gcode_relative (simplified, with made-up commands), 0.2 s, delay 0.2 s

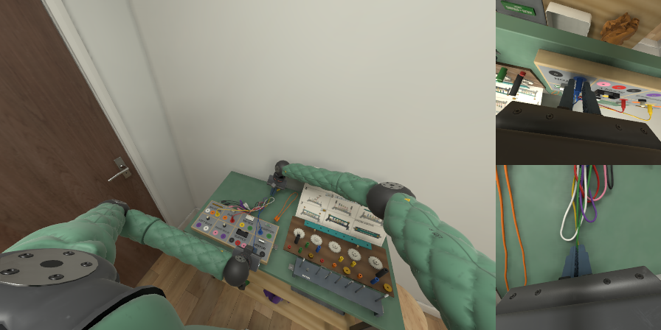R 857 143 22, -12 17 -98, -7 98 18, 3. L 470 138 49, 69 -4 -72, 6 100 0, 16. Camera 145 36 826, 72 28 -63, 36 -93 0

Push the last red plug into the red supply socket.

T1 G91 G1 X-3.4 Y-0.8 Z0.3 A6.5 B0.0 C4.8 S0.0
T2 G91 G1 X1.9 Y3.2 Z36.4 A0.7 B7.1 C0.0 S15.7
